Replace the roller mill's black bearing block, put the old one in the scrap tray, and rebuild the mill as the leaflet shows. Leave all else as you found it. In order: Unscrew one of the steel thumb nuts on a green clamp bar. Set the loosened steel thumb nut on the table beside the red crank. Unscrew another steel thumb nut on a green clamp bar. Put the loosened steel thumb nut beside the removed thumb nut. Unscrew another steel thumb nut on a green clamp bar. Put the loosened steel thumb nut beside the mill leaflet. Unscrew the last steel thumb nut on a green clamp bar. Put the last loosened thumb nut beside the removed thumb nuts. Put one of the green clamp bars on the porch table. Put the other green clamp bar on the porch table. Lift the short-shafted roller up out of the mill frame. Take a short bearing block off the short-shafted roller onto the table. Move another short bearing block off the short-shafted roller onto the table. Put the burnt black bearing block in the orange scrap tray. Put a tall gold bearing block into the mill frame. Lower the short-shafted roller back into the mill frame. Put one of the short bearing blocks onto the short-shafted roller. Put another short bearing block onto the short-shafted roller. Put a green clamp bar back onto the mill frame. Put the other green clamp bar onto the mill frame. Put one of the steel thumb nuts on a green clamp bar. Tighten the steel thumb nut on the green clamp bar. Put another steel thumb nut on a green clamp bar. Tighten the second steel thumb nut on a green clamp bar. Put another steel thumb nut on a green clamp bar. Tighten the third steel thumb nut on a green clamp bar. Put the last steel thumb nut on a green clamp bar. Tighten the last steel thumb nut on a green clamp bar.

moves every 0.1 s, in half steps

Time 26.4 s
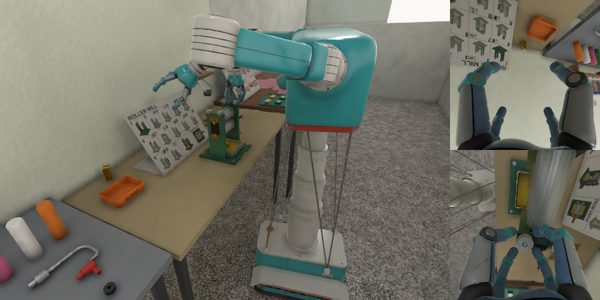C529 R508595532500600500468500595040t500473623i526500623m500527623r474500623e535534598 L450562459424564508538555425104t500559623i559500623m500442624r441500623e496515384

R502498501498610499500
R500498500500610500500
R500498500499608502500
R503500499499610502500
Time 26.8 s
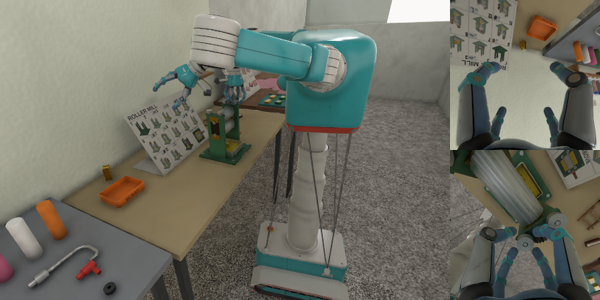C529 R508595532500600500547500588040t500473623i526500623m500527623r474500623e535533598 L450562459424564508538555425104t500559623i559500623m500442624r441500623e496515384

R504498499498610499500
R503498499498610499500
R500498500500608500500
R502498501500608500500e500492500
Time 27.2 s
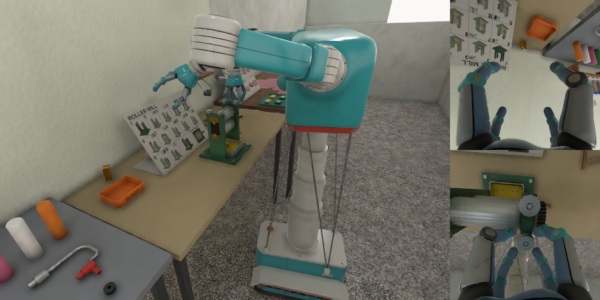C529 R508595532500600500596500527040t500473623i526500623m500527623r474500623e535534598 L450562459424564508538555425104t500559623i559500623m500442624r441500623e496515384

R503498499499608502500
R503498499499610502500
R503500499498610499500
R500498500498610499500
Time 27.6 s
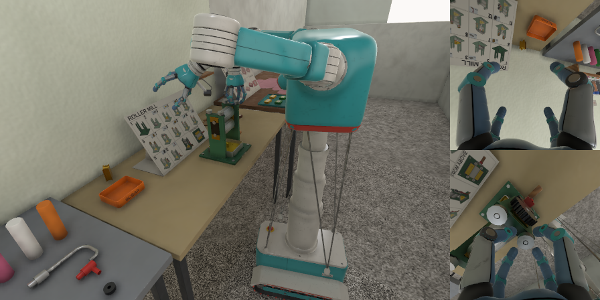C529 R508595532500600500586500448040t500473623i526500623m500527623r474500623e535533598 L450562459424564508538554425104t500559623i559500623m500442624r441500623e496514384

R502500501500608500500
R502498501500610500500t500503500i497500500m500497500r503500500e501492498
R503498499499610502500t500502499i496500499m500496499r504500499
R503498499499602502500t500506498i490500497m500491497r510500497
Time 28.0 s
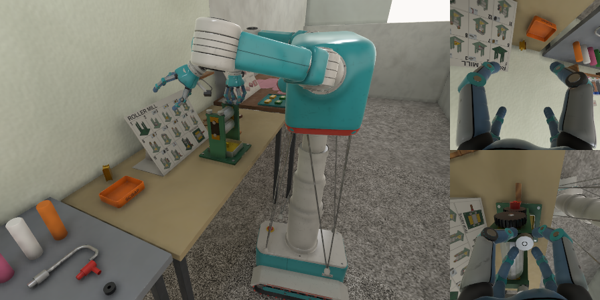C529 R508595532500600500522500402035t500475622i523500623m500524622r477500622e535532598 L450562459424564508538554425104t500559623i559500623m500442624r441500623e497516384

R500496500500566500500t500504500i496500500m500496500r504500500
R502498501498528499500t500503501i498500501m500498501r502500501
Ri503500502m500499502r501500502
Rt500503501m500497501r503500501
